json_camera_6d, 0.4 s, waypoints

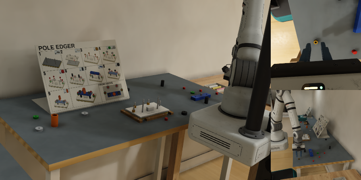R 485 28 1789, -9 94 32, -63 -30 72, 27. Base. Camera 614, 8 -94 -33
{"arm": {"position": [0.485, 0.028, 1.789], "rotation": [-0.773, 0.141, -0.618, -0.628, -0.301, 0.717], "gripper": 0.027}, "base": [0.000, 0.000, 0.000]}

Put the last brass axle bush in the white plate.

{"arm": {"position": [0.484, 0.058, 1.800], "rotation": [-0.774, 0.145, -0.616, -0.628, -0.300, 0.718], "gripper": 0.027}, "base": [0.000, 0.000, 0.000]}
